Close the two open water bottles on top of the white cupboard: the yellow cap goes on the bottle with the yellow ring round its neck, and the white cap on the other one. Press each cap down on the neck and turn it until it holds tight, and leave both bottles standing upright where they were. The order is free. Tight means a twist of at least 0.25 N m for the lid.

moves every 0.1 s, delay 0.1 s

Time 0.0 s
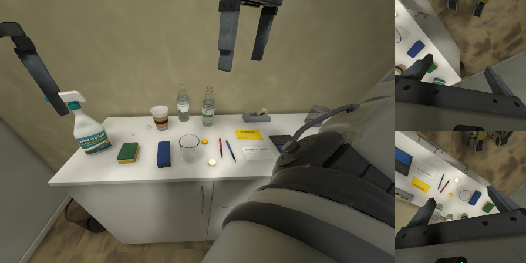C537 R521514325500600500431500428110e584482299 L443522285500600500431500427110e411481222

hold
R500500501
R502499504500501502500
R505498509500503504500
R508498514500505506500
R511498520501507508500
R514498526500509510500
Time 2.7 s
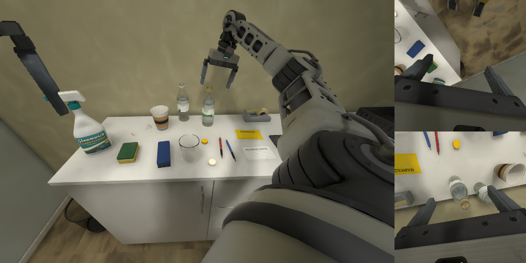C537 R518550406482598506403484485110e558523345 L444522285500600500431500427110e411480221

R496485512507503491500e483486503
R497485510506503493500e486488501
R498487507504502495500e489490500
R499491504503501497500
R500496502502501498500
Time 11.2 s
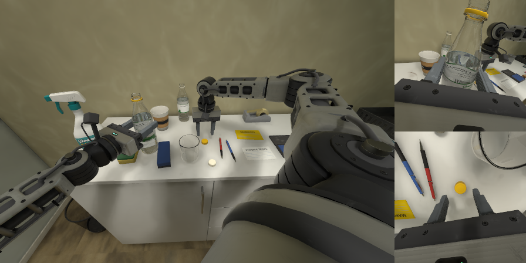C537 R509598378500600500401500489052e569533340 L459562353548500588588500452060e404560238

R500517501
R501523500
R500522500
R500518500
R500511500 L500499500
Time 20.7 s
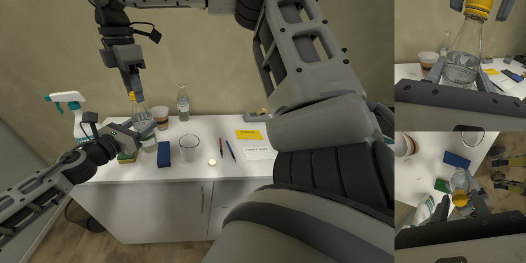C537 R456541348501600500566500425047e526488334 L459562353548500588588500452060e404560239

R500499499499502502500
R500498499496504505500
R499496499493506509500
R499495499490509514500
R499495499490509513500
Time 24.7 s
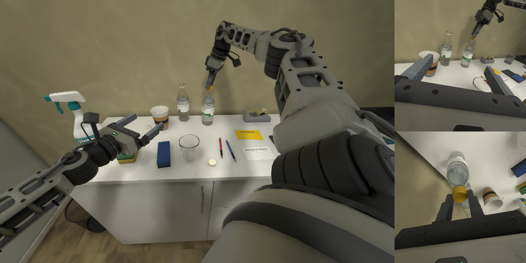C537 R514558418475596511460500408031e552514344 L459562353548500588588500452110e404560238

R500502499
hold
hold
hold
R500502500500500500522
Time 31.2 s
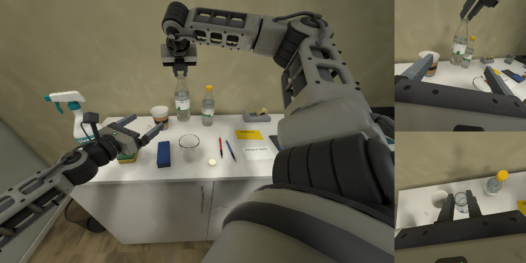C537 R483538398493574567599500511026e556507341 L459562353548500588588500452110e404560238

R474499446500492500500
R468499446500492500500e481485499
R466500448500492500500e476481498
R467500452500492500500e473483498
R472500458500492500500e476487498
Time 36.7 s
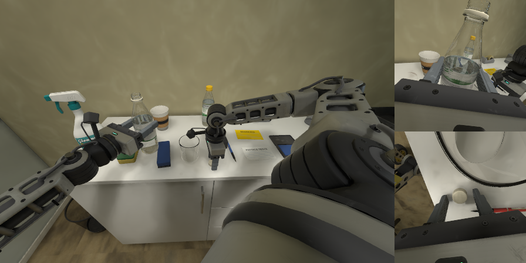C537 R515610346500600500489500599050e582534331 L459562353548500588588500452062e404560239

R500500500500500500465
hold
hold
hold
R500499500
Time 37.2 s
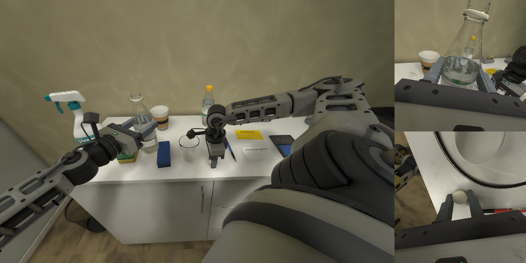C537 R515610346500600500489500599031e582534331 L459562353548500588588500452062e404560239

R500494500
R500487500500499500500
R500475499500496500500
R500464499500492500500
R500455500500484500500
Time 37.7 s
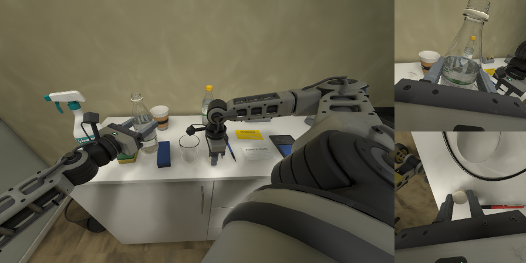C537 R515604346500600500487500599031e584534330 L459562353548500588588500452062e404560238

R499450500500474500500
R497448500500464499500
R493448500499457499500
R483448501499454499500
R472447501500453500500
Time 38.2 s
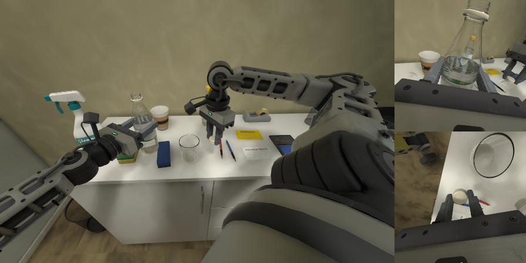C537 R512574346500600500430500571031e580530333 L459562353548500588588500452062e404560239

R459447501500453500500e457464523
R449448501500453500500
R442447501500453500500
R439448501500453500500
R439451501500453500500e436460500
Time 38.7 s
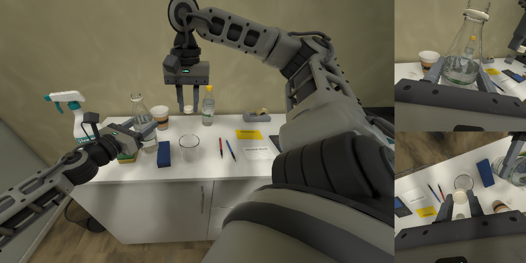C537 R486544347500600500401500489031e551509343 L459562353548500588588500452062e404560239

R441455500500454501500e441457489
R449465501501459501500e449467486
R460478502501467501500e458483489
R473498502500477501500
R484512502500486501500
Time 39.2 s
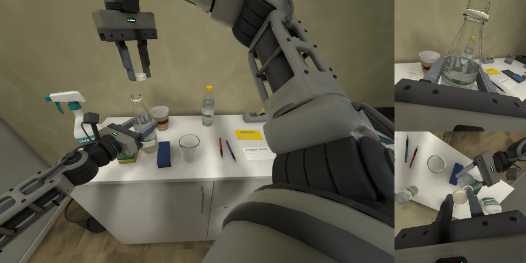C537 R459525348500600499435500424031e525496339 L459562353548500588588500452062e404560239

R493512501501493500500
R498507500
hold
hold
hold
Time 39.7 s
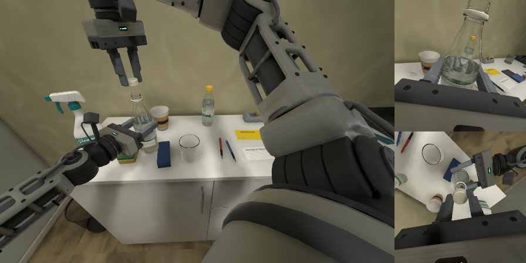C537 R456530348500600500443500418031e524497339 L459562353548500588588500452062e404560239

hold
R500503500
R500507500
R500511500
R500514500
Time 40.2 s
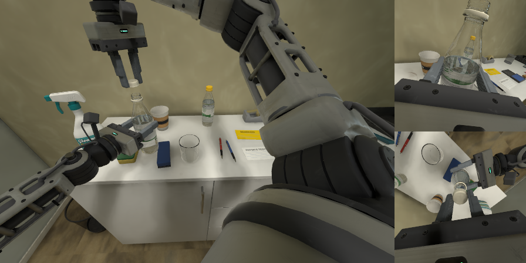C537 R456531349500600500442500418031e524498340 L459562353548500588588500452062e404560239

R500514500
R500511499
R500508499
R500506500
R500505500
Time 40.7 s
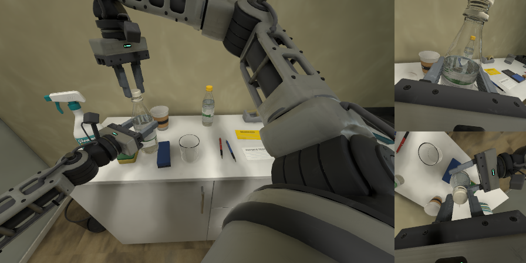C537 R456538348501600500442500418031e525501341 L459562353548500588588500452062e404560239

R500503500
R500502500500500500500
hold
hold
R501502500500502500500
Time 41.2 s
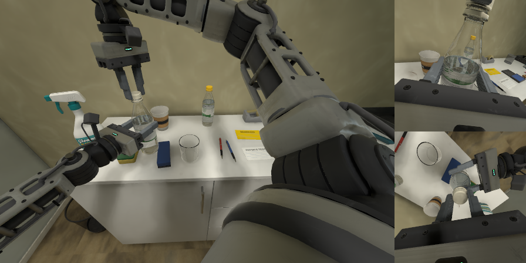C537 R456539348500600500442500418031e526502342 L459562353548500588588500452062e404561238

R501503500500505500500
R500503500500514500500
R500503500500524500500
R500503500500535499500e501494497
R501503500500543499500
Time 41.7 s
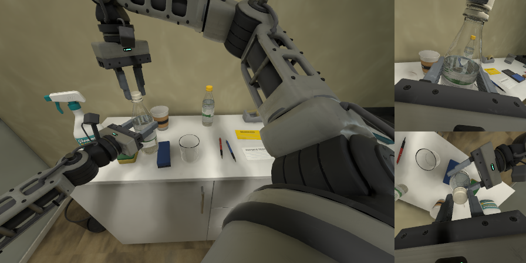C537 R456539349500600500422500437031e526500341 L459563353548500588588500452062e404561238

R501503500500547500500
R501504500500549500500
R501504500500549499500e501494497
R500503500500548499500e501493496
R500503499500548500500
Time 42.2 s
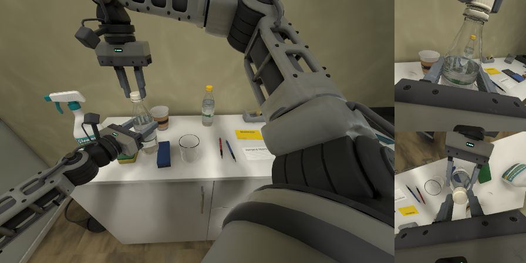C537 R456539349500600500402500521031e527497339 L459563353548500588588500452062e404560239

R501504499500549500500
R501504500500549499500e501493496
R501504499500548499500e500491495
R500503499500548499500e500492495
R501504499500549499500
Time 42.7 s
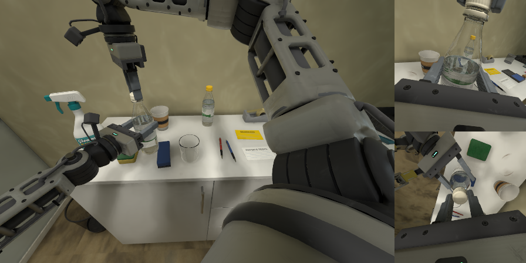C537 R456539348499600500457500590031e527493337 L459563353548500588588500452062e404561238

R501504499500549500500
R501504499500548500500
R500503499500548499500e498492494
R500504499500549499500
R500504499500549499500e499498498
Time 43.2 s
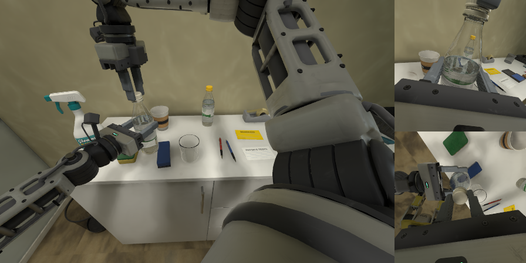C537 R456539348499600500537500593031e527490335 L459562353548500588588500452062e404561238

R501504499499548499500
R500504500499548500500e499500500
R500503499500549500500e499501501
R500503499500548499500
R500504499499547499500e498502501
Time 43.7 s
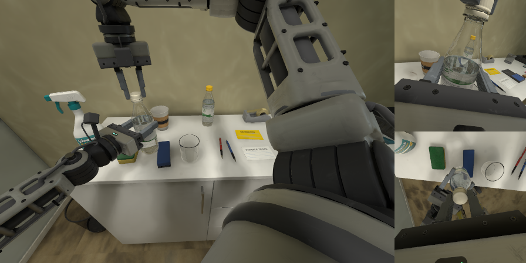C537 R456539348499600500598501518031e527488334 L459562353548500588588500452062e404560238

R500504499500543499500e499502501
R500504500500538499500
R500503500499531500500e499502502
R500503500500527500500
R501504500500525499500
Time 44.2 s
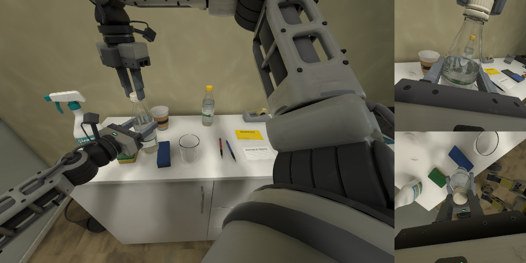C537 R456540348500600500589500454031e527489334 L459562353548500587587500452062e404561239

R500504499500523499500
R500503500500519500500
R500503501500517500500
R500503500500512500500
R500503500
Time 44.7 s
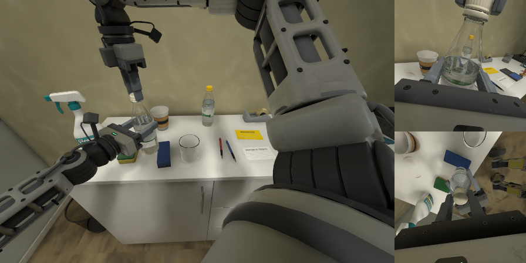C537 R456540348500600500568500427031e527488333 L459562353550500586586500450062e404561238

hold
hold
R500503500500503500515
hold
hold
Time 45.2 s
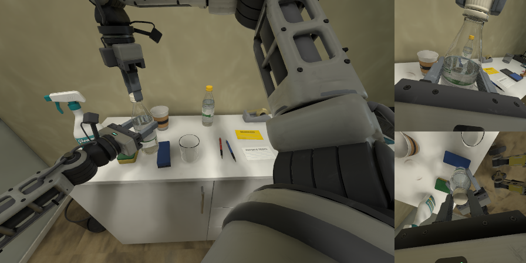C537 R456540348500600500566500425046e527488333 L459562353549500587587500451062e404560239

R500500500500502500500
R500499500501498499500 L500501499
R501499500503492496500
R501499500508481493500
R501498501515470490500
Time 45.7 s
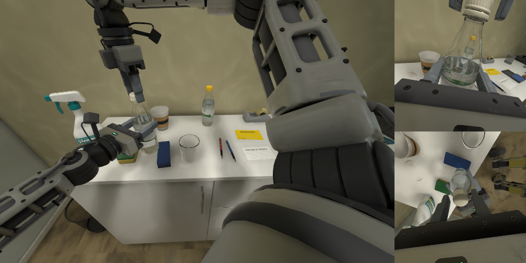C537 R456541348503600502569500427046e525487333 L459562353548500588588500452062e404560238

R501496501520462489500
R500496501523459490500
R500496502525458494500
R499496502525458498500
R499496501522463501500e530507509
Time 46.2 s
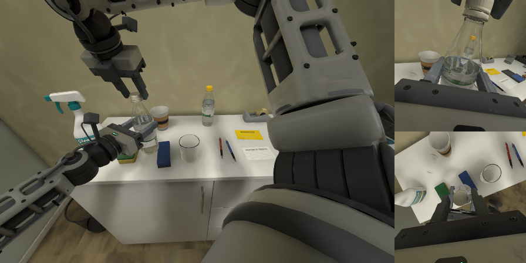C537 R456539349501588548600501498046e529482329 L459562353548500588588500452062e404560238

R499497500517471503500
R499498500510481503460
R500498499504492502460
R500499500501498501466
R500500500
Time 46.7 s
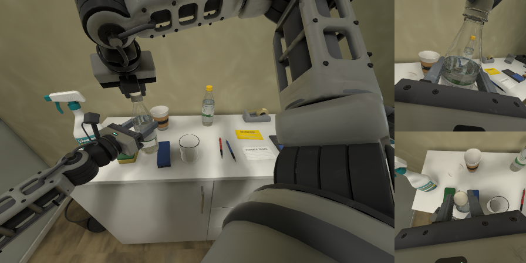C537 R456537349476575562593500536030e538486332 L459562353548500588588501452062e404560239

hold
hold
hold
hold
hold
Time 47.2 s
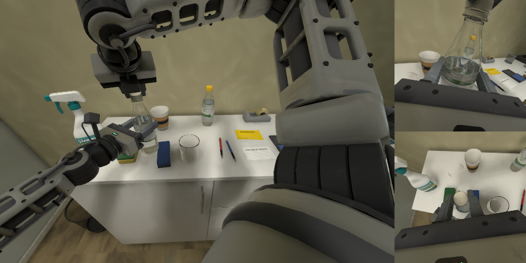C537 R456538349476575562593500536030e538486332 L459562353548500588588501452062e404560239

L500499500500501499525
hold
L500500499
R500498500
R501498502 L500500499500500500524
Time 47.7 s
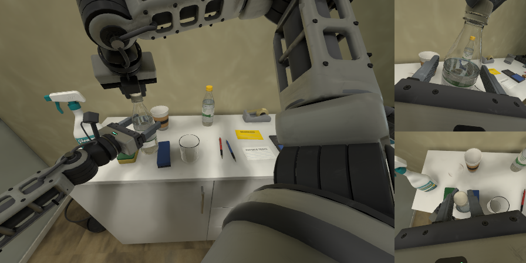C537 R456538349476575562593500536030e538486333 L459562353548500588588500452087e404560238

R503498505501501500500
R508499512501503500500
R513498522500504500500e512513508
R520498534500506500500e520520512
R529499544500507501500e526523511
